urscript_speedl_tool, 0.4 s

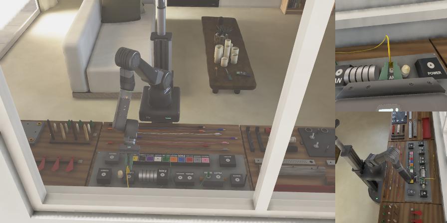R -202 1324 1174, -4 62 -78, -100 0 4, 10. Base. Camera 1422, 0 63 78, 100 0 0

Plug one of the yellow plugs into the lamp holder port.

speedl(in_tool([-0.033, -0.002, 0.029, 0.00, 0.00, 0.00]), a=5)
rq_move(254)
set_base([0.000, 0.000, 0.000])
